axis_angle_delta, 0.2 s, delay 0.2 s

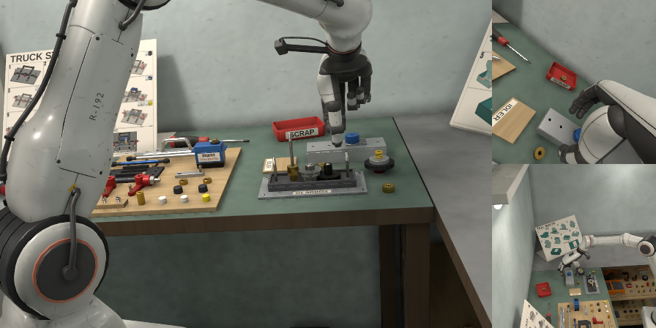R 697 -237 64, 1 0 -100, 98 20 1, 70, tips 21 21 177, 34 112 178, 9 112 178, -14 57 94, -30 55 85. Base. Camera -377 -433 400, 88 33 -34, 31 -94 -11

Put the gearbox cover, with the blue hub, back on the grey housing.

position: 0.3 0.3 -0.9; rotation: -0.05 -0.99 0.16 1.0; gripper: 7.0; thumb: 0.0 0.0 0.0; ring: 0.0 0.0 -0.1; little: 0.0 0.0 0.0
base: 0.0 0.0 0.0
